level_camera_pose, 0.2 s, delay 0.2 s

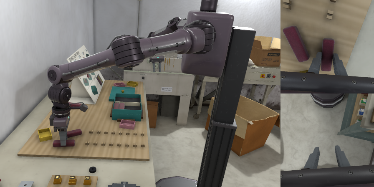R 170 520 1757, 9 96 -28, -95 0 -32, 38. L -283 552 781, 0 100 0, 16 0 -99, 28. Base. Camera 592, 2 38 92, 100 -6 0
R542630689509596472405500468038 L429638445500600500516500401028 B500500500

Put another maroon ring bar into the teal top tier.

R543630689 L436624452500600500498500400024
